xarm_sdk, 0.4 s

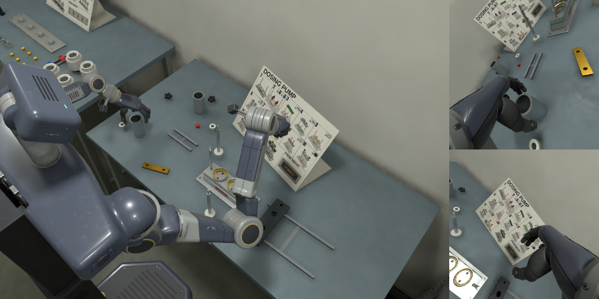R 593 -216 1174, 0 0 -100, 98 18 0, 58, tips 15 10 125, 24 83 126, 7 83 126, -10 40 66, -22 39 59. L 459 352 951, -1 0 -100, -77 64 1, 70, tips 15 -4 125, 24 -89 126, 6 -89 126, -10 -40 66, -22 -39 59. Base. Camera -69 -629 2123, 45 41 -79, 67 -74 0
right.set_servo_cartesian([593.2, -216.3, 1174.3, 179.7, -0.2, 100.2])
right.set_gripper_position(516)
right.move_thumb(15.2, 9.9, 124.5)
right.move_index(23.8, 83.0, 125.6)
right.move_middle(6.8, 83.5, 125.5)
right.move_ring(-9.9, 39.8, 65.9)
right.move_little(-21.6, 38.9, 59.2)
left.set_servo_cartesian([458.6, 351.9, 951.2, 179.5, -0.2, -129.7])
left.set_gripper_position(617)
left.move_thumb(15.0, -4.3, 124.9)
left.move_index(23.7, -88.7, 125.5)
left.move_middle(6.3, -89.2, 125.5)
left.move_ring(-9.9, -40.3, 65.9)
left.move_little(-21.6, -39.4, 59.3)
base.move(0.0, 0.0, 0.0)

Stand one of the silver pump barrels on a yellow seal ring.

right.set_servo_cartesian([593.3, -216.2, 1174.3, 179.7, -0.2, 100.2])
right.set_gripper_position(522)
right.move_thumb(15.3, 9.7, 124.5)
right.move_index(23.8, 83.2, 125.6)
right.move_middle(6.8, 83.7, 125.6)
right.move_ring(-9.9, 39.8, 66.0)
right.move_little(-21.5, 38.9, 59.3)
left.set_servo_cartesian([458.6, 352.0, 951.3, 179.5, -0.1, -129.7])
left.set_gripper_position(526)
left.move_thumb(15.0, -6.9, 124.9)
left.move_index(23.6, -80.9, 125.5)
left.move_middle(6.3, -80.4, 125.5)
left.move_ring(-10.0, -40.2, 65.5)
left.move_little(-20.9, -38.9, 59.4)
base.move(0.2, 0.2, 0.0)
